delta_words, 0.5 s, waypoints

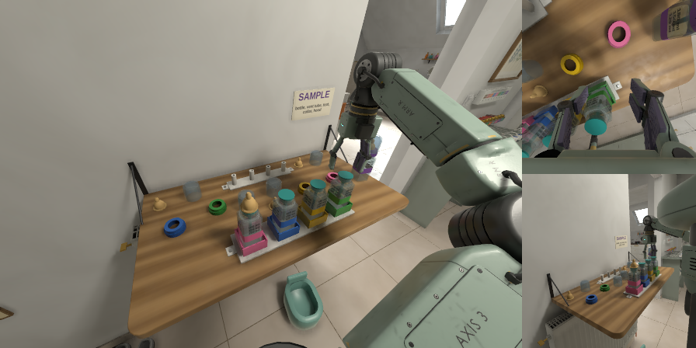R 257 277 451, -1 100 -1, 100 1 -3, 68. Base. Camera 406, 0 57 82, 100 0 0

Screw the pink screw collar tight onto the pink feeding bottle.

R right 14 down 45 away 61 tipaway 1 ccw 47 tipright 1 open 9 B500500500
